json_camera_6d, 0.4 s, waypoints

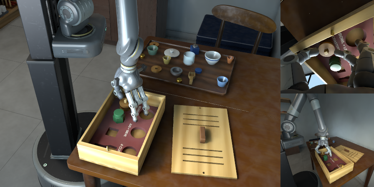R -60 36 1324, -8 75 65, 66 53 -53, 44, tips 0 -37 159, 30 95 176, 0 31 160, -30 95 176. Base. Camera 936, 1 -77 -64
{"arm": {"position": [-0.060, 0.036, 1.324], "rotation": [0.743, -0.392, 0.543, 0.665, 0.526, -0.530], "gripper": 0.044, "thumb": [0.000, -0.037, 0.159], "index": [0.030, 0.095, 0.176], "middle": [0.000, 0.031, 0.160], "ring": [-0.030, 0.095, 0.176]}, "base": [0.000, 0.000, 0.000]}

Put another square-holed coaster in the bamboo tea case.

{"arm": {"position": [-0.061, 0.037, 1.326], "rotation": [0.738, -0.400, 0.544, 0.673, 0.503, -0.543], "gripper": 0.053, "thumb": [0.000, -0.041, 0.165], "index": [0.030, 0.099, 0.174], "middle": [0.000, 0.037, 0.162], "ring": [-0.030, 0.099, 0.173]}, "base": [0.000, 0.000, 0.000]}
